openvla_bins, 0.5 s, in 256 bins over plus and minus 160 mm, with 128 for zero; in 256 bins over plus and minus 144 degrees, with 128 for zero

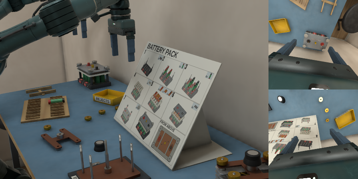R -38 -117 1234, 5 95 29, -48 -23 85, 110. L -245 -249 1637, 5 95 29, -48 -23 85, 110. Base. Camera 485, -5 -95 -29

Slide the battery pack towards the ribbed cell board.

128 128 128 128 128 128 255 131 135 134 127 108 122 255 128 128 128
